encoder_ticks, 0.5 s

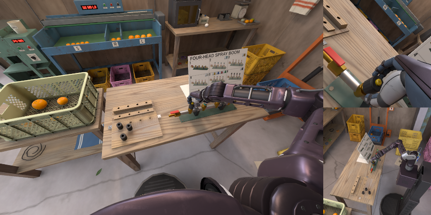R joints 95 69 -115 117 52 -46 53, 477 -247 103, -2 -1 -100, 98 21 -2, 35, tips 12 15 104, 20 63 105, 5 63 105, -8 34 55, -18 32 49. Torso joints 667. Base. Head -9 52. Camera 124 -16 574, 61 -10 -79, -16 -99 0
3130,2836,742,3381,2643,1529,2650,35,12,15,104,20,63,105,5,63,105,-8,34,55,-18,32,49,667,0,0,2048,1944,2640

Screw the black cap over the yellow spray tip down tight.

3125,2821,759,3190,3294,1608,1644,36,12,15,104,20,63,105,5,63,105,-8,34,55,-18,33,49,667,0,0,2048,1943,2640
